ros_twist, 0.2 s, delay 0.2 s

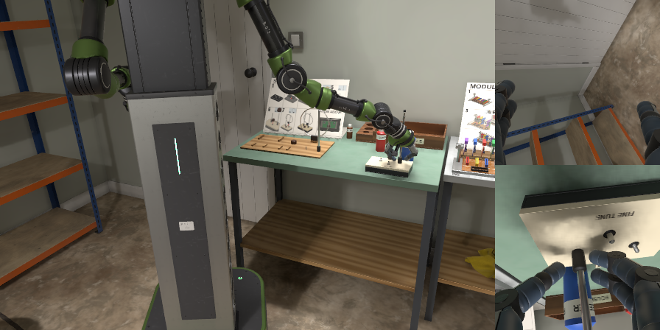R 145 -790 801, 51 -23 -83, 49 87 6, 26, tips 0 -22 145, 12 21 147, -12 21 146. L 316 221 991, 87 0 -50, -50 0 -87, 126, tips 0 75 145, 12 -74 147, -12 -74 147. Base. Camera -1258 -238 1367, 93 3 -37, 1 -100 -6

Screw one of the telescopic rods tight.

right_twist: {linear: {x: 0.000, y: 0.000, z: 0.000}, angular: {x: 0.00, y: 0.00, z: 0.00}}
right_gripper: {position: 0.026}
right_thumb: {thumb_x: 0.000, thumb_y: 0.000, thumb_z: 0.000}
right_index: {index_x: 0.000, index_y: 0.000, index_z: 0.000}
right_middle: {middle_x: 0.000, middle_y: 0.000, middle_z: 0.000}
left_twist: {linear: {x: 0.000, y: 0.000, z: 0.000}, angular: {x: 0.00, y: 0.00, z: 0.00}}
left_gripper: {position: 0.126}
left_thumb: {thumb_x: 0.000, thumb_y: 0.000, thumb_z: 0.000}
left_index: {index_x: 0.000, index_y: 0.000, index_z: 0.000}
left_middle: {middle_x: 0.000, middle_y: 0.000, middle_z: 0.000}
cmd_vel: {linear: {x: 0.000, y: 0.000}, angular: {z: 0.00}}
